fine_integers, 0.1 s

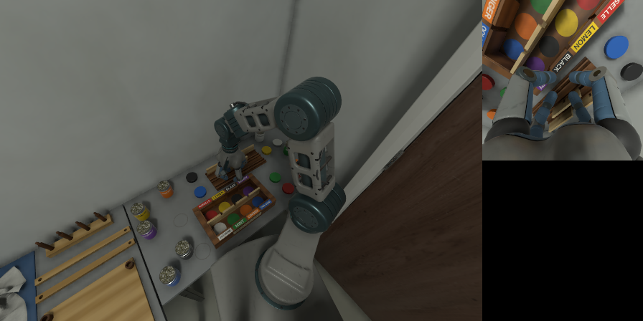R 467 32 111, 0 0 -100, 97 25 0, 40, tips 0 -29 158, 29 0 158, 0 29 158, -29 0 158. Base. Camera 13 139 759, 61 -20 -77, -31 -95 0
46662,3183,11106,19181,24875,-36,3954,0,-2909,15767,2944,0,15761,0,2945,15765,-2888,0,15791,0,0,0

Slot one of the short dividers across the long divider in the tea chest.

48793,2766,11089,21198,23112,-19,3937,0,-2905,15764,2971,0,15756,0,2971,15760,-2901,0,15786,11,0,3
